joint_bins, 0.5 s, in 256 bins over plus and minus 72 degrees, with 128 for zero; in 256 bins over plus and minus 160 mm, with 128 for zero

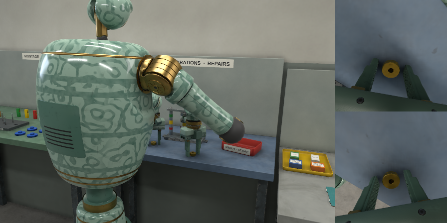R joints 42 39 -57 109 92 -120 -144, 402 -193 866, 0 -1 -100, 87 -49 0, 46. L joints 65 17 -85 91 93 -104 144, 427 34 863, 1 -1 -100, -61 79 -1, 46. Torso joints 375. Base. Camera -736 -712 1372, 84 48 -25, 50 -87 1

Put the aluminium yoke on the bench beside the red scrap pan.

137 128 126 130 139 122 145 106 133 129 128 132 135 124 133 106 128 128 128 128
